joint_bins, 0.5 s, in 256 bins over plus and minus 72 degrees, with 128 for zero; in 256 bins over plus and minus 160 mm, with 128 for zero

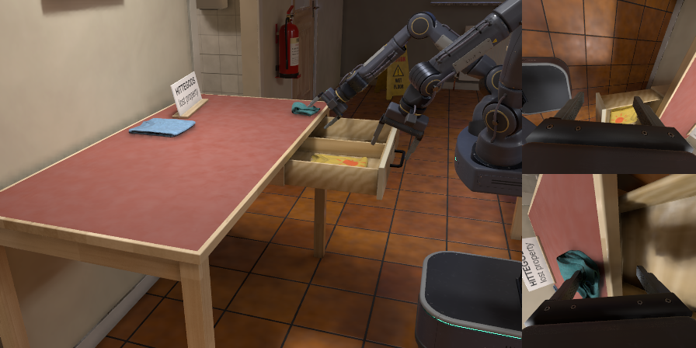R joints -7 56 -21 78 -106 -2 11, 722 -245 788, 71 0 -70, -70 0 -71, 101. L joints -35 -1 -66 120 3 39 -129, 366 356 890, 34 -18 -92, 94 0 34, 90. Torso joints 423. Base. Camera 261 1709 1364, 32 -87 -38, -94 -34 -2

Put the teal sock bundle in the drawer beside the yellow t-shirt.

155 122 172 135 104 152 124 163 128 128 128 128 129 128 127 210 128 128 128 128
